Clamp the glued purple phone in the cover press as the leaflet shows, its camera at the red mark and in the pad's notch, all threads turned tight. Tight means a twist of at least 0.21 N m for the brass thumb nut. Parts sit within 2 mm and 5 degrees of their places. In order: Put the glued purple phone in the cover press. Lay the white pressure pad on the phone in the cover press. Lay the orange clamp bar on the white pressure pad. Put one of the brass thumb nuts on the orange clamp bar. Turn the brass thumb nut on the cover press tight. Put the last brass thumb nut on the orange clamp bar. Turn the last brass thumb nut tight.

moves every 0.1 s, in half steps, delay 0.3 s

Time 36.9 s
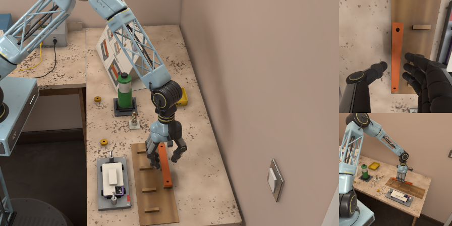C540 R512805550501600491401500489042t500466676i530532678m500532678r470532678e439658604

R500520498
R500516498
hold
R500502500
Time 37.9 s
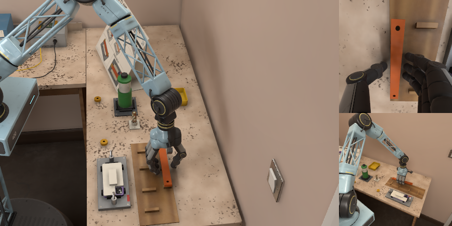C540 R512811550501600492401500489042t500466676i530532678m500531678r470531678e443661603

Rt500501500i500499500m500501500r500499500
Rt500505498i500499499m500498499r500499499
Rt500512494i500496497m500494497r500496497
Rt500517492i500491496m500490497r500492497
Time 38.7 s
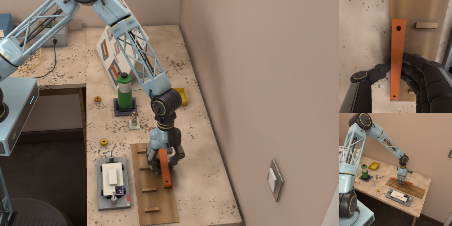C540 R511811550501600492401500489024t500478674i530524678m500525677r470524677e443661603

R483436489511500502500
R460444478508500500500
R435462465
R415482455502498502500
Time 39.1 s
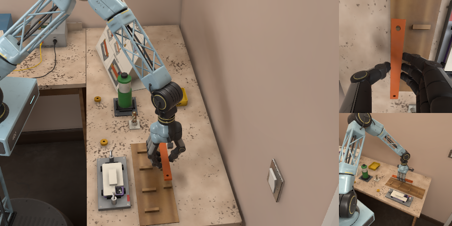C540 R511801550500600497401500489023t500477674i530523677m500523677r470523677e439656600

R401496450e468458466
R398500446500498500500e468460466
R401498450500498500500
R408498454
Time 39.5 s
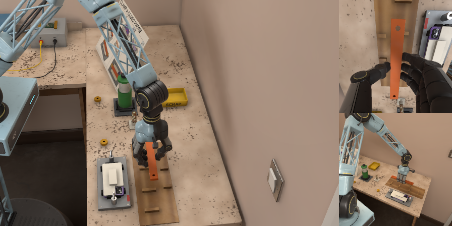C540 R496794542500600500401500488023t500477675i530522678m500523677r470523677e432645593

R428500462
R452500476
R475498487498498502500
R491498494
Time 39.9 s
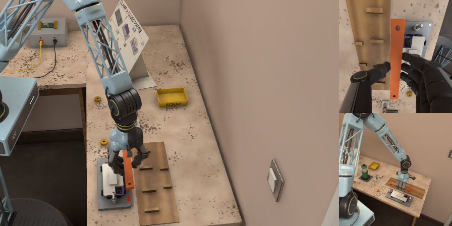C540 R476795532501600500401501487023t500477675i530522678m500523677r470523677e425636585

R498500498
hold
hold
hold
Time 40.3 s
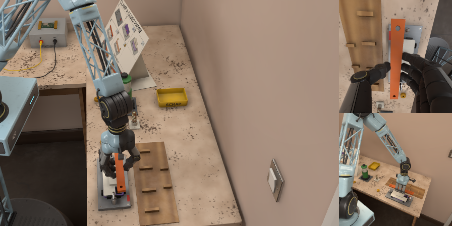C540 R471794529500600500401500486023t500477675i530522678m500523677r470523677e423634582

R487500499
R475502497
R469504497502502500500
R472506496
R481512496
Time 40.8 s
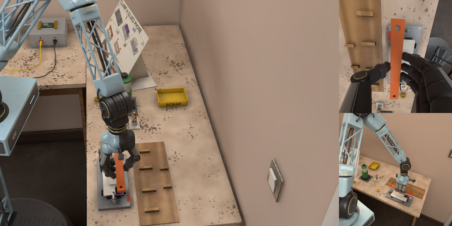C540 R470795529500600500401500486023t500477675i530522678m500523677r470523677e422633581

R492514500
R500516500
R502514500
hold
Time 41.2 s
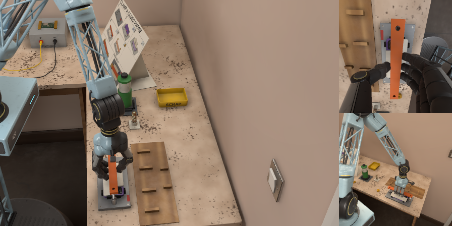C540 R465796528500600501401501487023t500477675i530522678m500523677r470523677e422632579

hold
hold
R500508500
R500516500
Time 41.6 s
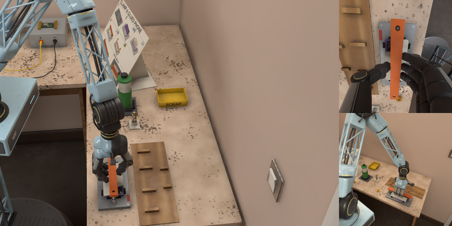C540 R465799528500600500401500487023t500477675i530522678m500523677r470523677e424634578

R500520498
R500520498
R500520500
R500516500m500493498
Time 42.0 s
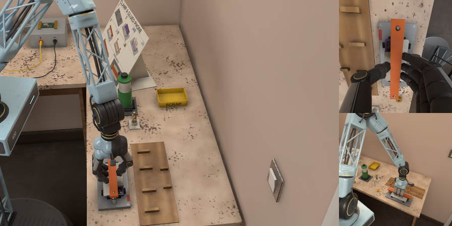C540 R465802528500600500401500486023t500477675i530522678m500523677r470523677e426635577

R498510500
hold
R500506500
hold
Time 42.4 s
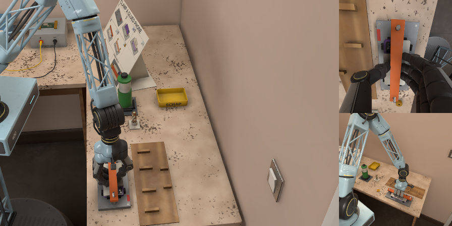C540 R465805528500600501401500487023t500477675i530522678m500523677r470523677e429637576

hold
R500504498
hold
R500504498
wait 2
R500502502
R499502504
R499504504
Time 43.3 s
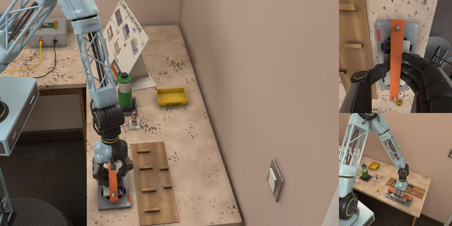C540 R465805528500600501401500487023t500477675i530522678m500523677r470523677e429637576

hold
hold
R500504498
R498504492
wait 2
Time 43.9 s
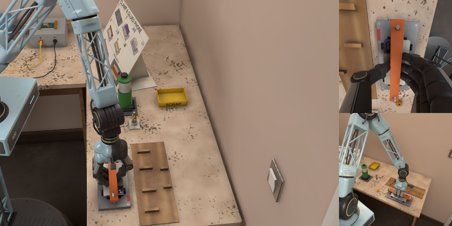C540 R465805528500600501401500487023t500477675i530522678m500523677r470523677e428637576

hold
hold
R501502496
hold
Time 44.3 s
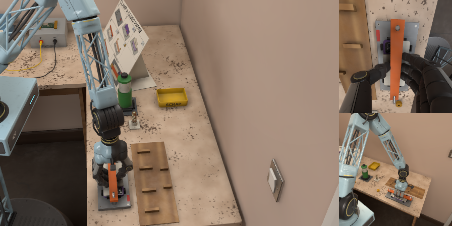C540 R465805528500600501401500487023t500477675i530522678m500523677r470523678e429637576

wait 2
Rt500508497i500494498m500496499r500495498
Rt500501500i500499500m500499500r500499500
Rt500499500i500501500m500501500r500501500
hold
Rt500499500i500501500m500501500r500501500
Ri500501500m500501500r500501500
Rt500499500i500502500m500502500r500502500
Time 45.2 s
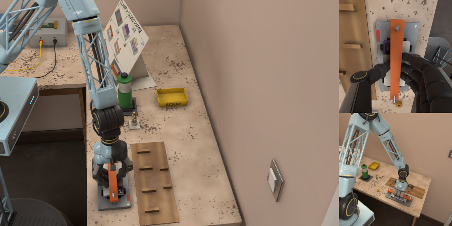C540 R465805528500600500401500487026t500475675i530523678m500524677r470524678e429637576

Rt500499499r500501500
Rt500498499i500504500m500503500r500502500
R498498500t500494500i500509500m500506500r500506500
R498492500t500497500i500507500m500503500r500503500
R500482500t500493501i500507500m500506500r500506500
R500474502t500492501i500505500m500506500r500506500
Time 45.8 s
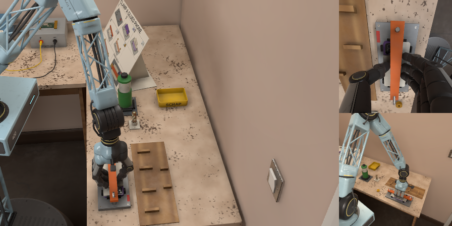C540 R465806527500600500401500487030t500473675i530525678m500526677r470526678e429637576

R500468500
R500470500
R500476500
R500486500
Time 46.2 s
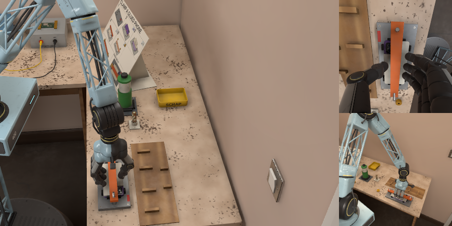C540 R465801528500600501401500487044t500466675i530534678m500533678r470533678e425634577

hold
hold
R500500500
hold
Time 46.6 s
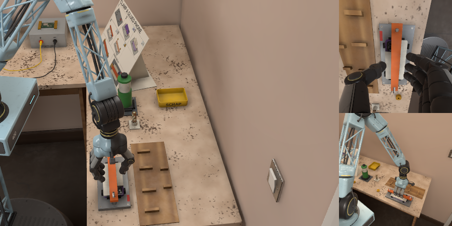C540 R465797528500600501401500487049t500463676i530536678m500535678r470535678e422633578

Rt500496501i500505501m500503501r500505501
Rt500487504i500523503m500516504r500521503
Rt500463505i500555499m500530504r500552500
Rt500451501i500573486m500545501r500569489
Rt500456497i500565477m500541497r500560482
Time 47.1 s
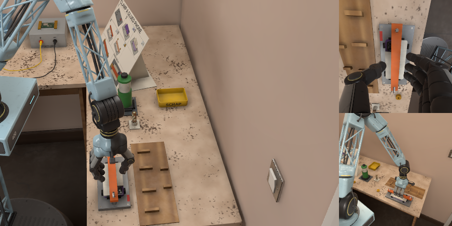C540 R465797527500600501401500487050t500463676i530536678m500536678r470536678e422633578

Rt500475496i500533484r500536483
Rt500487496i500516489r500516489
Rt500493497i500508493r500513490
Rt500497498
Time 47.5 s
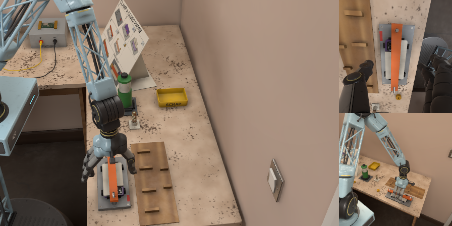C540 R465797527500600501401500487136t500419680i530607670m500579681r470602673e422633578

hold
Re495494485
Re490490472
Re489488468
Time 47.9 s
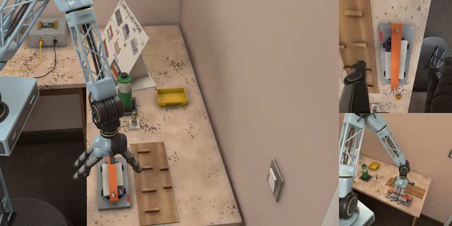C540 R465797527500600501401500487152t500407676i530623658m500590679r470623658e422633578

Re491488469
Re492490471
Rt500501500e492490471
R500488500t500504500m500497499e482486475
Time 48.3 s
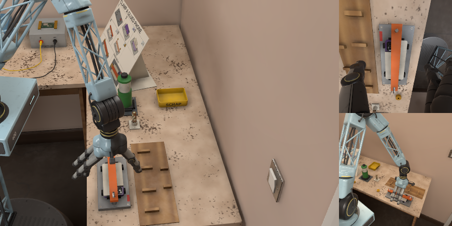C540 R465797527500600500401500487152t500407676i530625657m500590679r470625657e420631572

R500468500500498500500t500508500m500493499e469478488
R492450518500480500500t500510500m500490500e443468500
R481438543500452498500t500511500m500490500e415456502
R471430564498428498500t500510500m500490500e395450498
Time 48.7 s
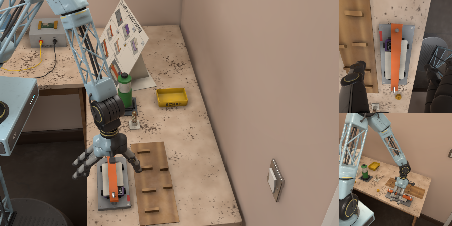C540 R465796527500600500401500487152t500409676i530625657m500589679r470625657e418629568

R467428575498414498500t500508500m500489500e386450492
R466430581500410498500t500506500m500489500
R465432583500408498500t500506500m500489500
R462432582498408498500t500506500m500489500
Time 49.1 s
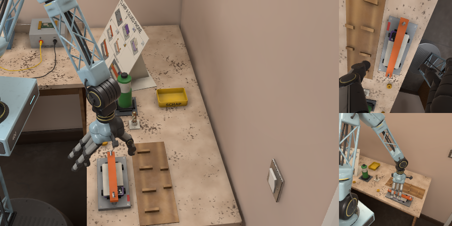C540 R461784535501600500410501457132t500421676i530625657m500577678r470625657e402620567

R462436582498408498500t500507500m500489500
R462444582498408498500t500508499m500489500
R460452582498408498500t500508499m500489500
R458462581498408500500t500509500m500488500
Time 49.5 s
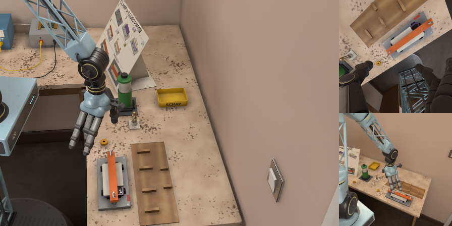C540 R453767555504600500465501406110t500429677i530625657m500562678r470625657e371611560

R458472581498406500500t500509500m500488500
R458484581498406500500t500509500m500488500
R456490581498408500500t500509500m500488500
R454494579498408500500t500509500m500489500
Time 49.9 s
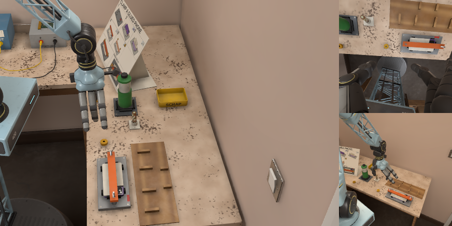C540 R446758570506600500525498403091t500436676i530625657m500550678r470625657e359610555

R454498579498406498500t500509500m500495500
R452500580498406498500t500510500m500495500
R454500579498408500500t500511500
R456504581498408500500t500512500
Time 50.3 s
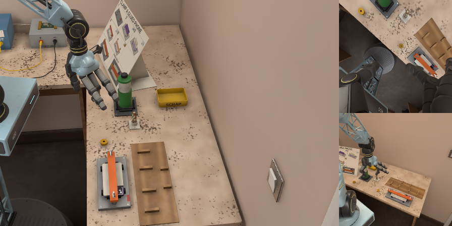C540 R435755589506600501586495449065t500447676i530625657m500535678r470625657e352610551

R463510584498406500500t500512500m500499500
R471524586498406500500t500502499i500498502m500495499r500499501
R480538590496408501500t500501500i500500501m500500499r500500499
R494554587496416501500t500503500m500501500
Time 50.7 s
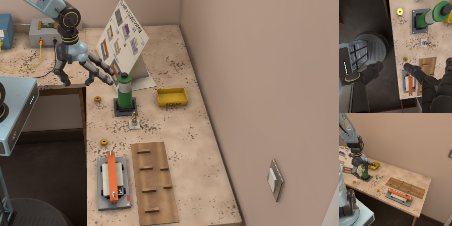C540 R427756604507600502599493508052t500457676i530625657m500532678r470625657e352610552

R509566580498430500500r500501499
R523572571498440502500t500504500r500505496e569520612
R530576565498448502500i500501499r500505496
R532580563498452502500r500502498
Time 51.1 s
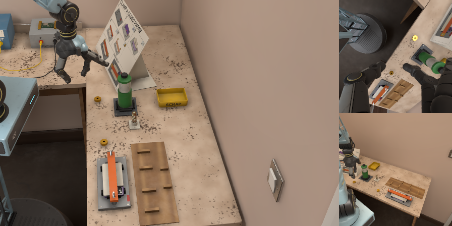C540 R422763622506600502572495569046t500462676i530625657m500531678r470622659e361610564

R535584560498454502500
R535582560498454502500r500500499
R533578558500456502500
R529570551500462502500r500504496
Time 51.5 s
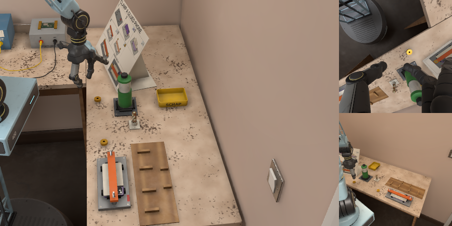C540 R428780638503600501534499594043t500465676i530623658m500532678r470624658e380618593

R522550534500472502500
R515532521502484502500r500505496
R508514509502494500500r500505496
hold
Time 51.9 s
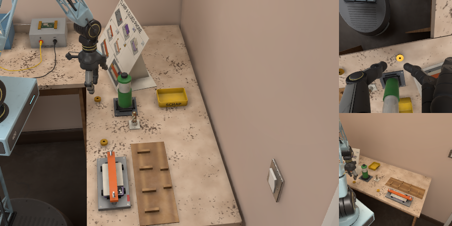C540 R434796649500600499503501600043t500465676i530623658m500532678r470621660e394628606

Rr500501499
hold
hold
hold
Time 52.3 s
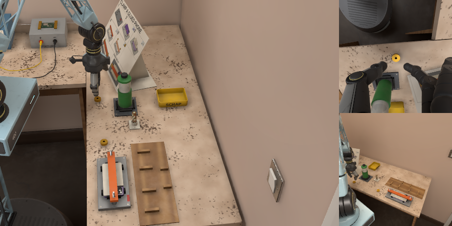C540 R436798651500600500498500600043t500465676i530623658m500532678r470624657e396629607

R500502500
R500516500
R500532500
R500544500
R500548502
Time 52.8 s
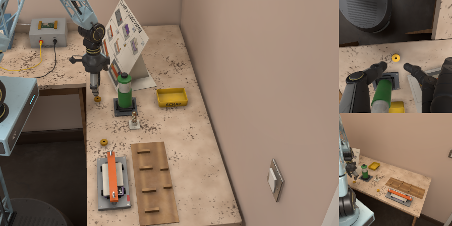C540 R436798651500600500499500600043t500465676i530623658m500532678r470624658e396629608

R500542500
R500534500
R500526500
R500522500
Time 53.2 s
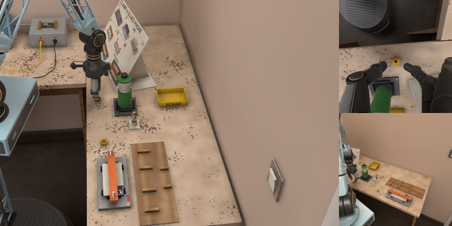C540 R436808651500600500499500600043t500465676i530623658m500532678r470624658e402635614

hold
R500506498
hold
hold
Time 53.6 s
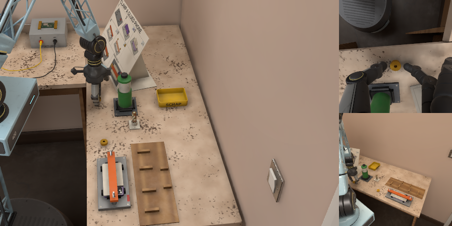C540 R436813651500600500499500600043t500465676i530623658m500532678r470624658e404638616

R500504500t500502500m500499500r500501499
R500502500i500501499m500497500
Rt500506499i500499501m500491498r500498502
Rt500510497i500494505m500485496r500494505
Rt500511497i500491507m500486496r500491507
Rt500510498i500491507m500489497r500491507
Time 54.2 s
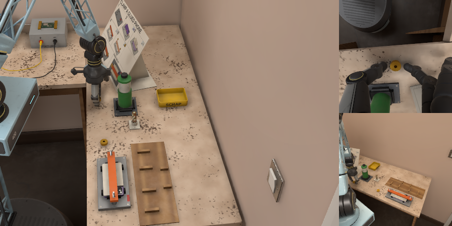C540 R436813651500600500499500600042t500466676i530623659m500531678r470623659e404638616

Ri500492506r500492506
R500496500t500507499i500492505m500492498r500492505
R500482500t500507499i500492505m500491498r500492505
R501466496500498500500i500493504m500490498r500493504
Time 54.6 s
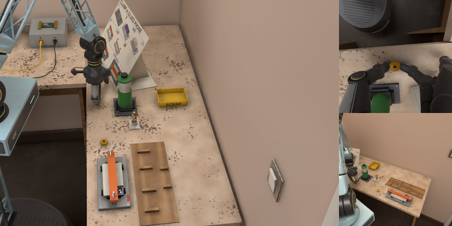C540 R436813651500600500499500600025t500473674i530613666m500521675r470613666e404638617

R504450479502490498500t500507498i500492504m500489497r500492504
R510442459503480495500t500508498i500493504r500493504
R516444431506466490500i500493503m500488496r500493503
R522450411506454489500i500494503r500494503
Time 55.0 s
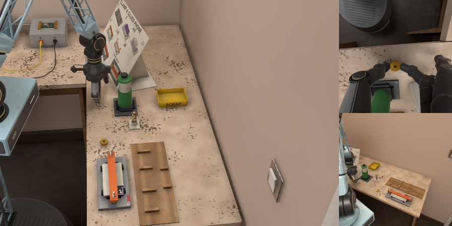C540 R436807650501600500496500600024t500474675i530604672m500522677r470604672e401633611

R523460409504452489500e484462415
R521468416502456489500e483470428
R518476422498460492500e488476435
R519480424497462495500e495482440
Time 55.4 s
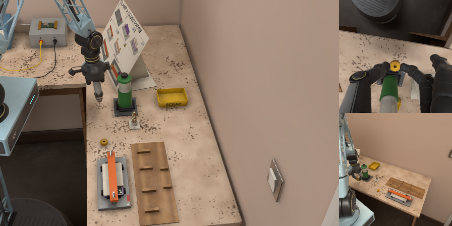C540 R440797636507600505470497595024t500474675i530597675m500522676r470597675e398626597

R521484426495462495500
R519488428495462497500
R518492431494464499500
R519494428492464500500
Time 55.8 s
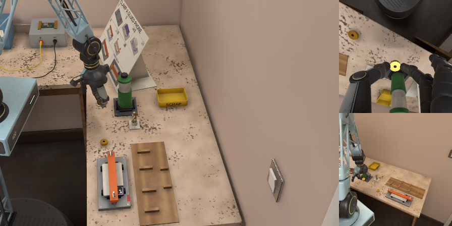C540 R444792619510599508443500582024t500474675i530596676m500522676r470596676e396620582

R520496430492464500500
R520498430492462502500
R521498426492462502500
R521496426492462502500
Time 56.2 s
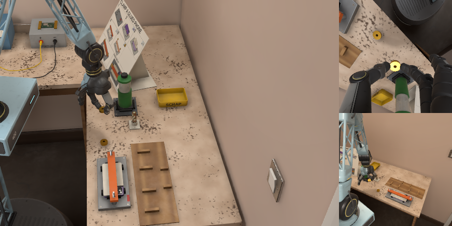C540 R448790605510599506423504563024t500474675i530596676m500522676r470596676e397619571

R519496426493462504500
R519496426495462503500
R521496426495462503500
R521492424495460503500
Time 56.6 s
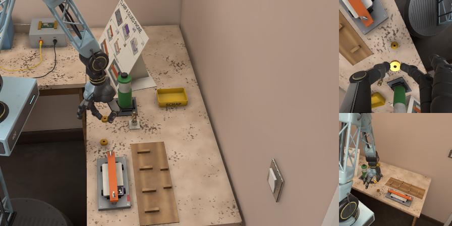C540 R452790589507600503408505538024t500474675i530596676m500522676r470596676e399619561

R521492424495460503500
R522492420497458503500
R523492417497456505500
R520492430497464505500
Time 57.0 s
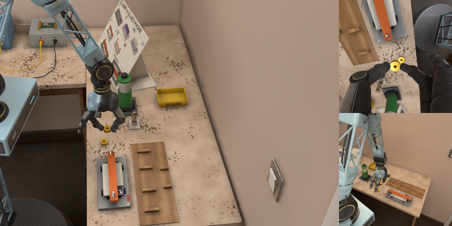C540 R457788571503600501400503506024t500474675i530596676m500522676r470596676e401619547

R514494452498476502500
R505496476498486500500e499504476
R502498491e499502486
Re500502498
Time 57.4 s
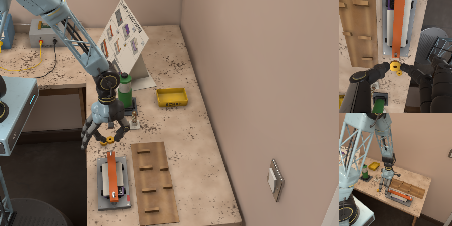C540 R460787558500600501402500481024t500474675i530596676m500522676r470596676e401620539

hold
hold
hold
R498512500
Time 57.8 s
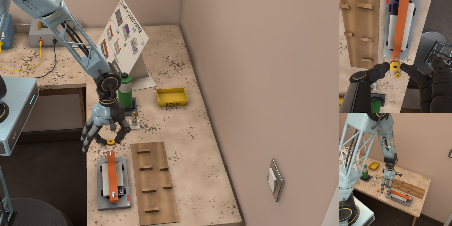C540 R461787556500600500403500477024t500474675i530596676m500522676r470596676e400621536

R496524501e524512487
R498530502e528516480
R498528500e528518478
R498526500e526518480
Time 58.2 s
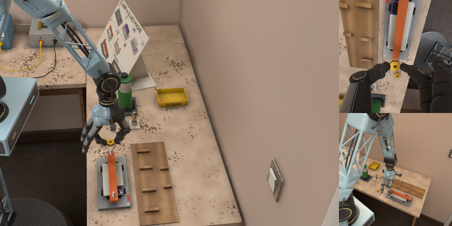C540 R461789556500600500403500477024t500474675i530596676m500522676r470596676e403622535

R498524500e523516485
R500524500e522516489
R500522500e522514489
R500518500e520512490
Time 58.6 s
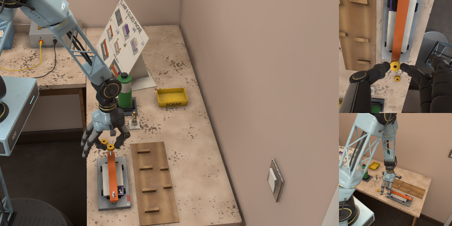C540 R460795556500600500403500477024t500474675i530596676m500522676r470596676e409626530

R500516500e516512490
hold
hold
R500502500
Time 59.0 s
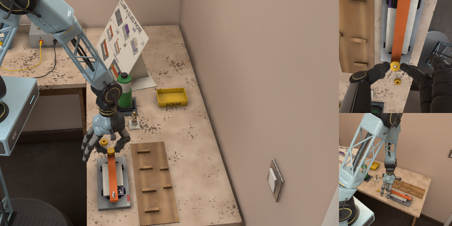C540 R460799556500600500403500477024t500474675i530596676m500522676r470596676e412628528

hold
hold
R500502500500544500500
R500502500500588500500
R500502502500610500500
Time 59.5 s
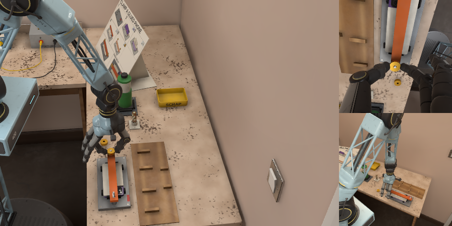C540 R460800556500600500403500478024t500474675i530596676m500521676r470596676e413629528

R500500500500614500500
R500500500500614500500
R500500500500614500500
R500500500500614500500
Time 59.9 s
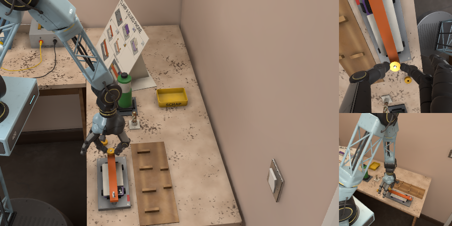C540 R461800556500600500404500528024t500474675i530596676m500521676r470596676e413627534

R500500500500614500500
R500500500500612500500e501496551
R500502500500612500500
R498500500500612500500
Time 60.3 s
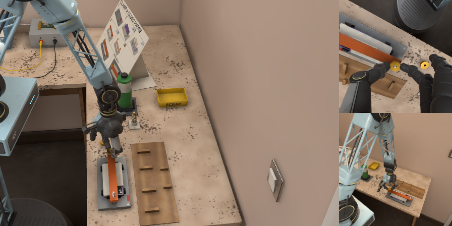C540 R461800556500600500457500590024t500474675i530596676m500521676r470596676e413626544

R498500500500612500500
R498502500500612500500
R498502500500612500500
R498500502500612502500
